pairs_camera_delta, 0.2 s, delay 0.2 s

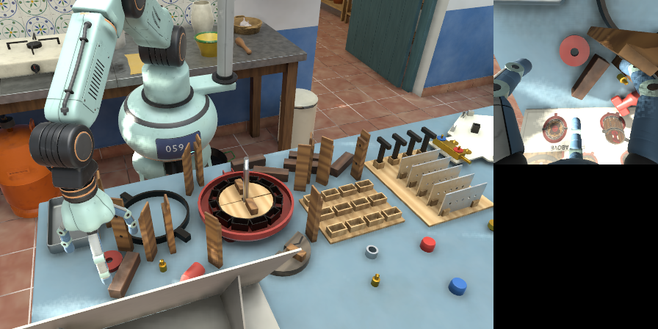R -288 172 788, 5 81 58, 99 5 -15, 130, tips 0 -73 146, 63 36 147, -63 37 147. Base. Camera 687, 1 -81 -59

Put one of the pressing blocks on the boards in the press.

position x=+0 y=+24 z=+17 rotation rx=-0.4 ry=-0.1 rz=+0.1 grip=+1 thumb thumb_x=+0 thumb_y=+0 thumb_z=+0 index index_x=+0 index_y=+0 index_z=+0 middle middle_x=-1 middle_y=+0 middle_z=+0 | base forward=+0 left=+0 turn_left=+0.0
